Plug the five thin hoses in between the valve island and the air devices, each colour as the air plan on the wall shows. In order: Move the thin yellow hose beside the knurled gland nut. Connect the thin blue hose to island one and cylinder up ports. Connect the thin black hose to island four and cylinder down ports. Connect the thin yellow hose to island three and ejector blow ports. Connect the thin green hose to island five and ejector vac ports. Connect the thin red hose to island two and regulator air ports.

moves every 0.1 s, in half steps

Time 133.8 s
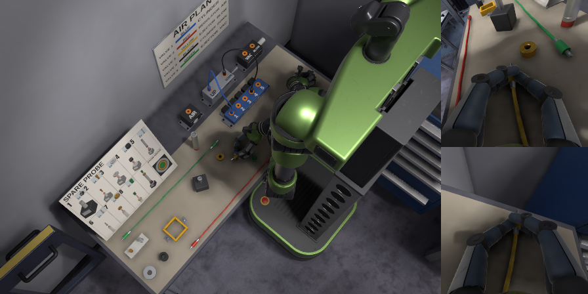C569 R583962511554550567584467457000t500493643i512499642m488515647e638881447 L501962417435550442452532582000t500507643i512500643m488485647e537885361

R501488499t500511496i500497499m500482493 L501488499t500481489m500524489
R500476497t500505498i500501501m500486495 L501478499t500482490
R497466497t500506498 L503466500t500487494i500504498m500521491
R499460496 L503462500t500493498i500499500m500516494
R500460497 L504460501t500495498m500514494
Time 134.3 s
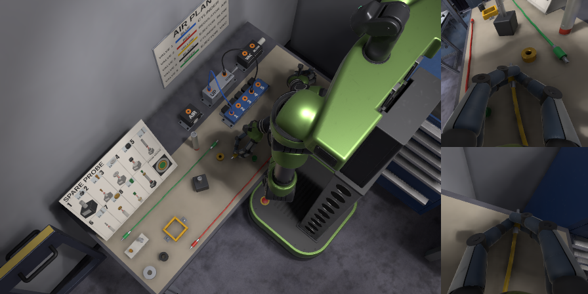C569 R583957510554550567584467457000t500491644i512500643m488515647e640881446 L502957417435550442452532582000t500508644i512500643m488485647e537885359

R500468497 L501468501
R499480499
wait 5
L501500499
hold
hold
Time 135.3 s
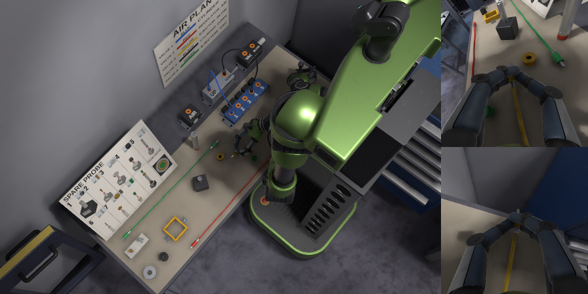C569 R583953510554550567584467457000t500491644i512500643m488515647e641880446 L502954417435550442452532582000t500509644i512500643m488485647e537885357

R500488500500504506500t500511495i500496498m500482492 L500492500507498499500t500489495i500504498m500517493
R499480501499508513500t500512494 L500482500513494496500t500488494m500518492
R497474503497512520500t500513494i500495497m500481491 L499480501523488494500i500504498
R496476504496516527500 L499480501530484493500t500488495m500519492
R494478509495520534500 L499484504535480493500
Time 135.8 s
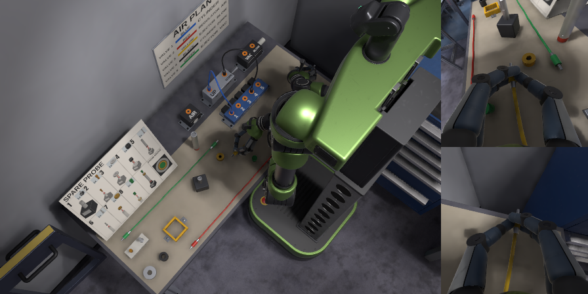C569 R582950511553556564584474453000t500492644i512499643m488515647e643880445 L502951418440557444449526582000t500508644i512501643m488485647e537884354

R490480510495524542500 L499486504541478493500
R486480514495530548500 L499486510548474491500
R483478517495532554500 L500484514552472493500
R477474520496536558500 L500482520555472495500
R475472523498536559500t500514494i500495498m500479491 L500480525555470498500
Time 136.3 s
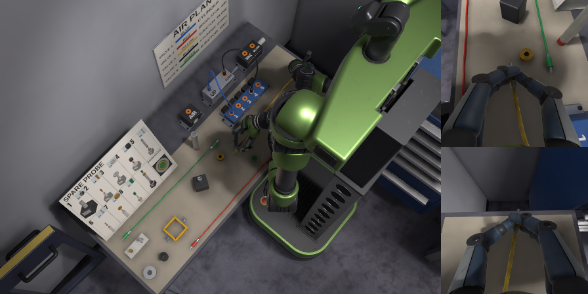C569 R579947513543574551577499437000t500492644i512499643m488515647e643879439 L502949420452576457435503576000t500508644i512501643m488485647e538883348

R468468527500538559500t500512495i500496498m500480491 L500478531554472500500
R461466531500538559500t500514494i500495497m500479490 L503476540551472503500
R444460537500538559500t500513494 L509474554548472508500
R428458541500538559500 L515472568545472514500
R411458544500536559500i500496498 L523470585550470512500
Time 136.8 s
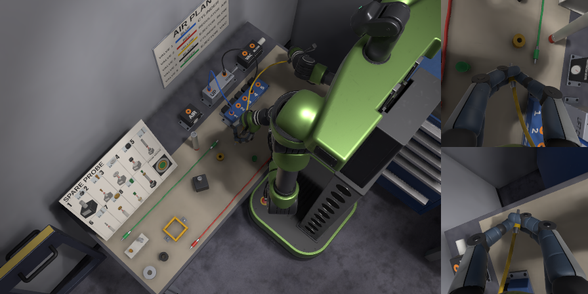C569 R569940519521588542553526419000t500492644i512499642m488514647e639880437 L503944429456587477422476558000t500508644i512501643m488485647e538883347

R400460547499534558500i500495498m500478490 L529470593554466508500
R401464546499528555500 L527474592557464500500
R410466543498526554500t500512495i500497498m500480491 L522478586559464494500
R421468540496524552500 L515478579559464488500
R425470539496524552500 L510480575559462488500t500489495m500520491
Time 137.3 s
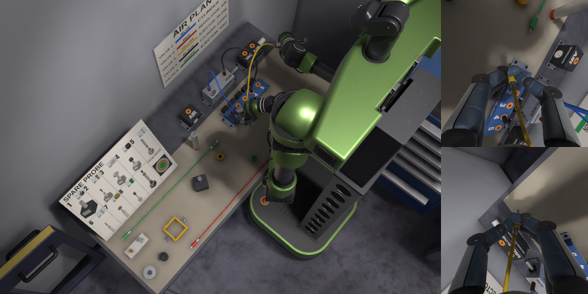C569 R550933529494592539521539411000t500492644i512499643m488514647e628883442 L507940448458591501412459525000t500508644i512501643m488485647e537885357

R424474537493524552500 L510484575558458487500
R421480537490526552500 L512490579555456490500
R418490534485528550500 L516496581551456491500
R420500530479528547500 L519502580548456491500
R428506524478526543500 L517508571542462488500
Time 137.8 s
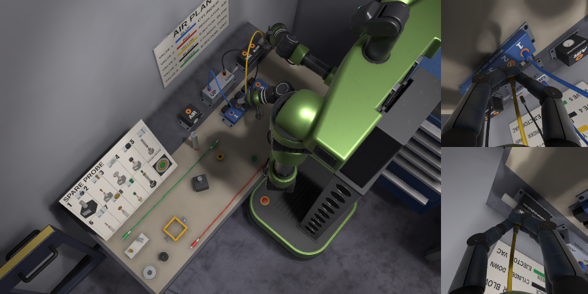C569 R533930536469588535491534406000t500492644i512499642m488514647e618885448 L510938464461589524408464483000t500508644i512501643m488485647e538885368

R441512520479522535500 L515512559540468486500
R455514514482518530500 L509516545534476486500
R466518512487514524500 L503518531530482487500
R479522507490510518500 L500524520524488490500
R487526504493506513500 L499528510517492491500
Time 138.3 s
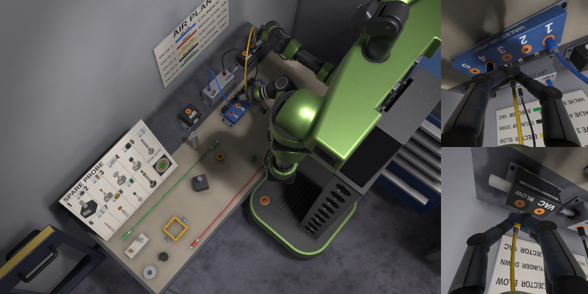C569 R523934539455584529474519405000t500492644i512499642m488514647e612886453 L512941474464585538410479461000t500508644i512501643m488485647e539885375

R496520501 L499522504
hold
R501504499
L501500499t500490496m500521490
Rt500511495m500479490
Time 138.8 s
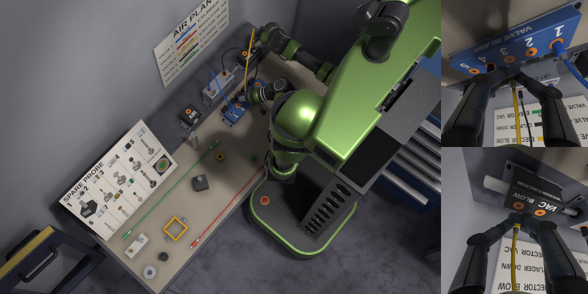C569 R523936540453584528472516405000t500492644i512499642m488514647e612886454 L511944475465584541411483458000t500508644i512501643m488485647e539885375

hold
R499502499 L501502499
R499506499500500497500 L503508500503500500500
R499510499501500496500 L503512500
R500512500 L503514500
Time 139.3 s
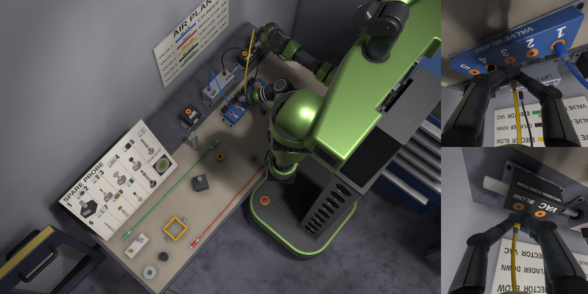C569 R523937540454584528472517405000t500491644i512499642m488514647e611886454 L512945475465584541411483458000t500509644i512501642m488486647e539885375

R501514499 L501512499
R500512497 L501512499
R500512497 L501512499
R500510497 L501512499
R501510499 L501510499
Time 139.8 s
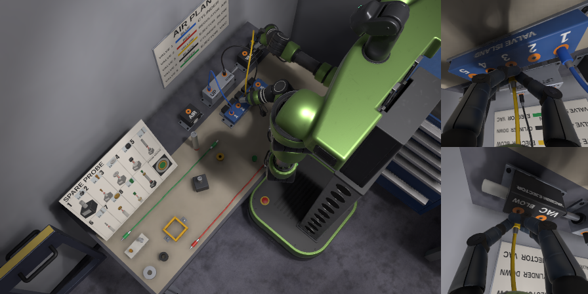C569 R522940540454584529472517406000t500491644i512499642m488514647e611885454 L512948475465584542411483458000t500509644i512501642m488486647e539885376

Rt500513494i500495497m500478489 Lt500488495i500505498m500522490
Rt500516492i500492496m500475487 Lt500484492i500508496m500524488
Rt500520490i500490495m500473486 Lt500480490i500510495m500527486
Rt500523487i500488493m500470484 Lt500477488i500512493m500529484
Rt500526484i500486491m500468481 Lt500475485i500513491m500532481
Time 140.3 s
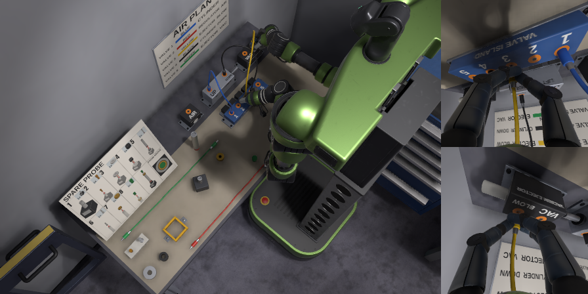C569 R523940540454584529472518406000t500492644i512497642m488514646e610885454 L512948475465584542411483458000t500508644i512503642m488486646e539885376

Rt500529482i500485490m500465479 Lt500472482i500515490m500534479
R500506497 L499506499
R500510497501500499500t500528483 L499508499501500499500t500473483m500535479
R500514497 L499512499t500473484
R501520499 L499518496
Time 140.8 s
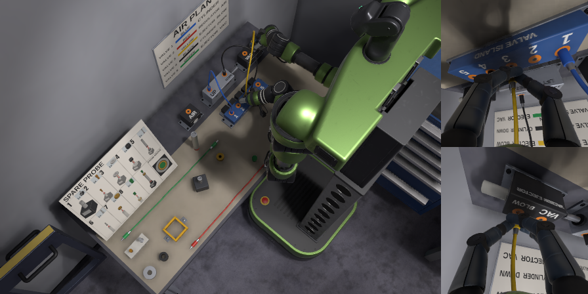C569 R523941540455584529472518406000t500492644i512495641m488514646e610885454 L512949475465583542411484458000t500507643i512504641m488486646e539885376

R501522501 L499522496
R501526501 L499524496
R503530500 L499528496
R503532500 L499530496t500470479m500531485
Rt500531478m500469485 L497530497
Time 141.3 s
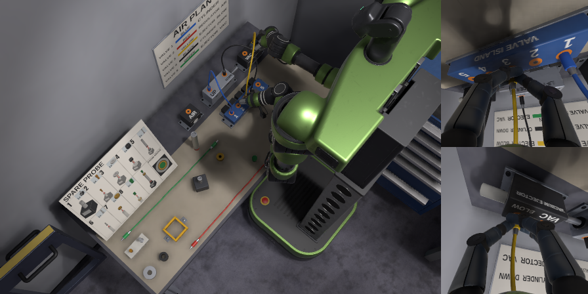C569 R523943540454583530472519406000t500492644i512495641m488514646e610885455 L512950475465583544411484457000t500507643i512504641m488486646e539885376

hold
Lt500483488m500525487
Lt500487491i500512493
Lm500523488
Lt500486490
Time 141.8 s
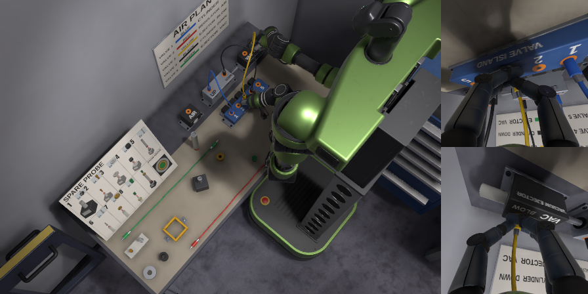C569 R522943540453583530472518406000t500494643i512495641m488515647e610886455 L513953475466583543410485459000t500493636i512506639m488493643e539885376

hold
R496502501500500500500 L496502501500500500500
hold
L496502501t500486489
Lm500522489
Li500512494
L499500499500500500500t500489491i500509496m500519491
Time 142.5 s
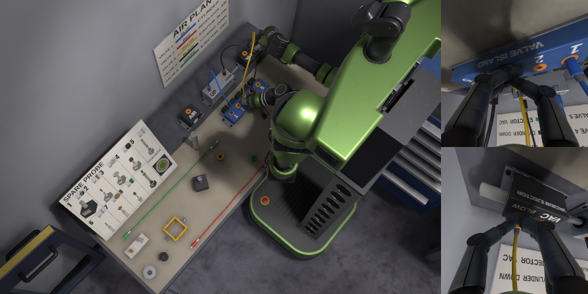C569 R522943540453583530472518406000t500494642i512495641m488515647e610886455 L513953475466583544410485459000t500493636i512506639m488494643e539885376

R497504500 Lt500494495i500505499m500514494
Lt500498498i500501501m500510496
Lt500503501i500497503m500505499
L499500499t500507503i500493505m500500501
Lt500512505i500488507m500496503
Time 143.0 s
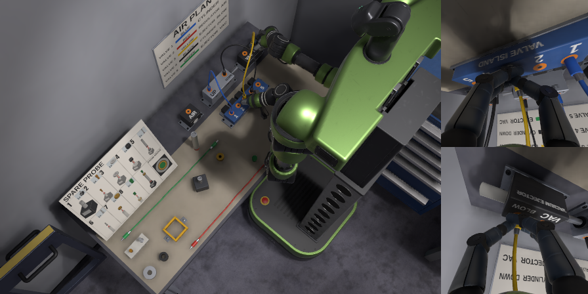C569 R522943540453583530472518406000t500494642i512495641m488515647e610886454 L514952475466583544410484459000t500497638i512506641m488494644e539885375

Lm500496502
Rt500528480i500487491m500467483 Lt500510504i500487507
Rt500527480i500488491 Lt500509503
Rt500528480i500487491 Lt500512503i500483507m500498500
Lt500518504i500475509m500493501
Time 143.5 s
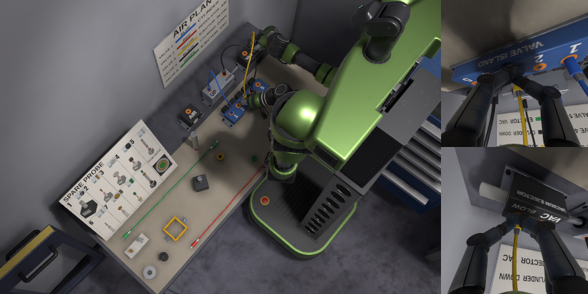C569 R522943540453583530472518406000t500494642i512495640m488515647e610886454 L513952475466583544410485459000t500501638i512508641m488490647e539885375

Lt500523505i500469509m500489501
L500500500t500523505i500469509
Li500472508m500494500
Lt500508501i500474506
Lt500501501i500474506
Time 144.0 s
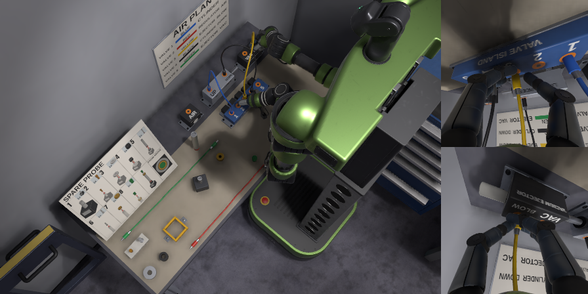C569 R522943540453583530472518406000t500494642i512495640m488515647e610885455 L513951475466583544410484459020t500524643i512495643m488479647e539885375

Li500472506
L497504500496500499500t500499501i500472506m500500499
L492498500492496500500t500499501i500472506
L490492501487494499500t500499501i500472506
L490486501487494499500t500499501i500474505
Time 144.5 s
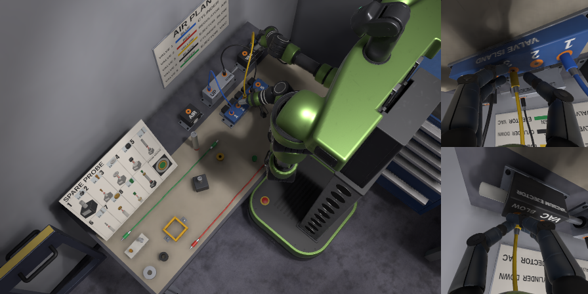C569 R522943540453583530472518406000t500494642i512495640m488515647e610886455 L512950475465585540411483458027t500523644i512480645m488479646e539885377

L493488501489496500500
hold
Lt500499500i500493501
Li500499501
Li500503500
Rt500528482m500467482 Li500506500
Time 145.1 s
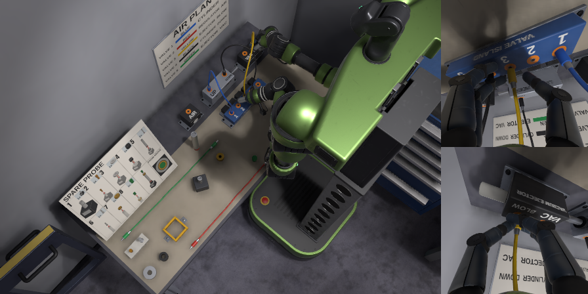C569 R522943540453583530472518406000t500494642i512495640m488515647e610886454 L511949475465587536411481458033t500522645i512465648m488479646e539885379

Lt500500501i500509500
Li500510499
Li500509499
Lt500496500i500507499m500504500
L500498503t500494500i500507499
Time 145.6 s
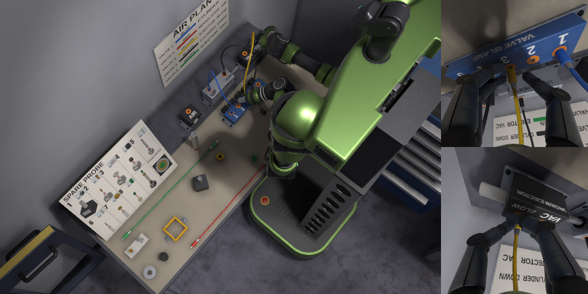C569 R522943540453583530472518406000t500494642i512495640m488515647e610886454 L511949475465586536411481458026t500521646i512477647m488480646e539885379

L499498504t500494500i500507499m500504500
Lt500494499i500506499m500505500
Lt500494500i500506500
Lt500495500i500505500m500505500
Lt500495500i500505500m500499500
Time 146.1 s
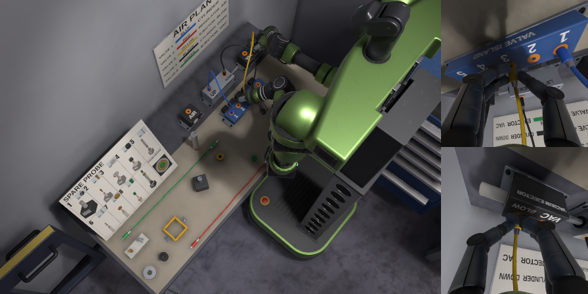C569 R522943540453583530472518406000t500494642i512495640m488515647e610886454 L511949476465586536411481458010t500512646i512486647m488485647e539885380

Lt500500499i500505500m500499500
Lt500501500i500505500
Li500505500
Li500505500
Lt500493497i500505498m500506498
